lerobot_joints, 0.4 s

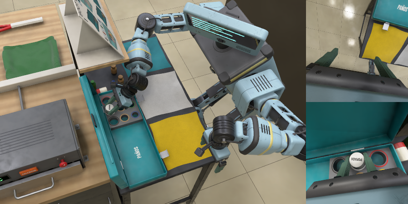R joints 131 10 -105 82 53 -66 -96, 690 -5 47, 71 2 -71, 3 -100 0, 39. L joints 25 114 29 106 119 -101 27, 406 439 229, 0 0 -100, 0 -100 0, 110. Torso joints 306. Base. Camera 819 783 1278, -23 -51 -83, -94 35 5
{"right_j1.pos": 131.2, "right_j2.pos": 10.0, "right_j3.pos": -105.4, "right_j4.pos": 82.1, "right_j5.pos": 53.4, "right_j6.pos": -65.9, "right_j7.pos": -96.3, "right_grip.pos": 35, "left_j1.pos": 25.4, "left_j2.pos": 114.1, "left_j3.pos": 29.1, "left_j4.pos": 105.9, "left_j5.pos": 118.9, "left_j6.pos": -101.1, "left_j7.pos": 26.7, "left_grip.pos": 100, "t1.pos": 305.9, "forward.pos": 0.0, "left.pos": 0.0, "turn_left.pos": 0.0}

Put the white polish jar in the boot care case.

{"right_j1.pos": 131.2, "right_j2.pos": 10.1, "right_j3.pos": -105.4, "right_j4.pos": 82.2, "right_j5.pos": 53.4, "right_j6.pos": -65.9, "right_j7.pos": -96.2, "right_grip.pos": 45, "left_j1.pos": 25.4, "left_j2.pos": 114.1, "left_j3.pos": 29.1, "left_j4.pos": 105.9, "left_j5.pos": 118.9, "left_j6.pos": -101.1, "left_j7.pos": 26.7, "left_grip.pos": 100, "t1.pos": 305.9, "forward.pos": 0.0, "left.pos": -0.1, "turn_left.pos": 0.0}
